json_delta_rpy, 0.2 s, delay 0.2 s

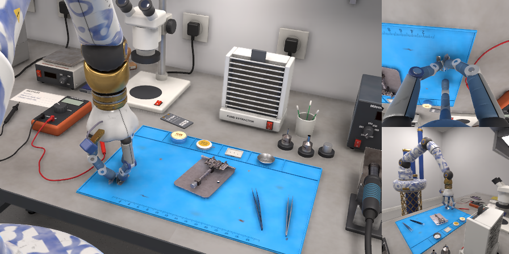R 408 400 20, 7 3 -100, -13 99 2, 29, tips 0 -15 149, 15 -1 146, -32 19 147. Camera 75 -272 543, 52 69 -50, 81 -58 5

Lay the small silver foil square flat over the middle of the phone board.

{"arm": {"position": {"x": -0.3, "y": 0.8, "z": -0.1}, "grip": 0.23, "thumb": {"thumb_x": 0.0, "thumb_y": -9.6, "thumb_z": 0.1}, "index": {"index_x": 0.2, "index_y": 1.5, "index_z": 0.2}}}
